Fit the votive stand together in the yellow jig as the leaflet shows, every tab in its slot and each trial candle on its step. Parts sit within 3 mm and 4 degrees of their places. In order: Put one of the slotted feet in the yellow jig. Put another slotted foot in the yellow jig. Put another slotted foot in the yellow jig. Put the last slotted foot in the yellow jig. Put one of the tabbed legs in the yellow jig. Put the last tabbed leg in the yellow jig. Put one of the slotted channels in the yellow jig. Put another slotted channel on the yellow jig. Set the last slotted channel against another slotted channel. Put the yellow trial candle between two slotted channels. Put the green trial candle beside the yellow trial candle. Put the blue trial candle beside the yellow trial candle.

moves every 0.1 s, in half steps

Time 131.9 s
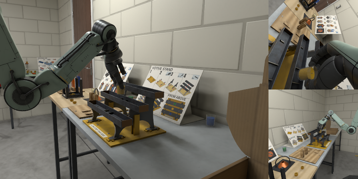C510 R481537470539591510479498598035t520527649i531581650m508582650r487551568e408534404

R504526503
R500536500
R498532500
R500524500
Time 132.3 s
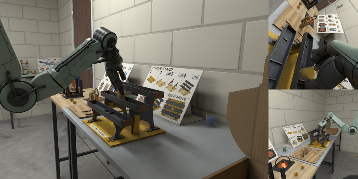C510 R481544471539591510479498598035t520527649i531581650m508582650r487551568e405535402

R500514500
hold
hold
Rt500506499i500497499m500497499
Rt501500500i500499500m500499500
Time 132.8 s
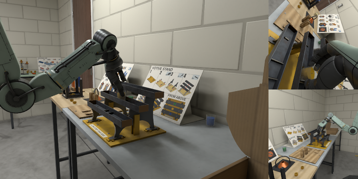C510 R481545471539591510479498598035t520527649i531581650m508582650r487551568e404535402

Rt500499500i500501500m500501500
hold
Rt500499500i500502500m500501500
Rm500502500
Rt500495500i500505500m500506500r500500501
Rt500492500i500509500m500510500r500498506
